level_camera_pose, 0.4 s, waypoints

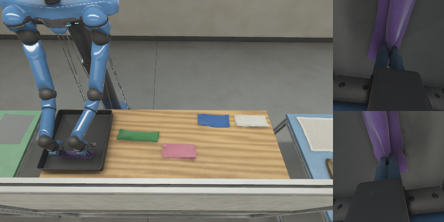R -722 1247 443, -1 100 5, -1 5 -100, 4. L -547 1248 441, 0 100 5, 1 -5 100, 9. Base. Camera 1278, 1 84 54, 100 -1 0
R319812361499600505499505400004 L363812360500600505501495600009 B500500500

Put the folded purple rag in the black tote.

R319812363500600505499505400004 L363812362500600505501495600005
